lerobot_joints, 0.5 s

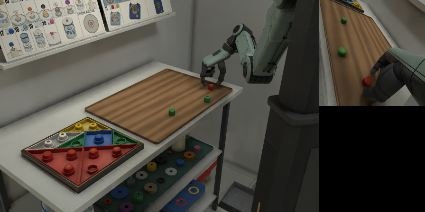R joints 15 30 72 38 -102 -85, 643 -23 42, 0 0 -100, 19 98 0, 28, tips 20 24 148, 20 89 150, 8 52 90, -13 48 80. Torso joints 654. Base. Camera -735 565 718, 85 -21 -48, -23 -97 1
{"j1.pos": 14.8, "j2.pos": 30.1, "j3.pos": 71.9, "j4.pos": 37.9, "j5.pos": -102.0, "j6.pos": -85.5, "grip.pos": 24, "thumb_x.pos": 19.5, "thumb_y.pos": 23.8, "thumb_z.pos": 148.1, "index_x.pos": 19.7, "index_y.pos": 89.0, "index_z.pos": 149.6, "middle_x.pos": 7.7, "middle_y.pos": 52.2, "middle_z.pos": 89.6, "ring_x.pos": -13.5, "ring_y.pos": 48.4, "ring_z.pos": 79.5, "t1.pos": 654.4, "forward.pos": 0.0, "left.pos": 0.0, "turn_left.pos": 0.0}

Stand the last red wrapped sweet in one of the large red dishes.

{"j1.pos": 14.8, "j2.pos": 30.0, "j3.pos": 70.3, "j4.pos": 37.7, "j5.pos": -100.5, "j6.pos": -86.7, "grip.pos": 15, "thumb_x.pos": 19.7, "thumb_y.pos": 30.8, "thumb_z.pos": 148.2, "index_x.pos": 20.0, "index_y.pos": 80.5, "index_z.pos": 149.7, "middle_x.pos": 7.7, "middle_y.pos": 52.3, "middle_z.pos": 89.9, "ring_x.pos": -13.5, "ring_y.pos": 49.2, "ring_z.pos": 79.4, "t1.pos": 654.5, "forward.pos": -0.1, "left.pos": 0.0, "turn_left.pos": 0.0}
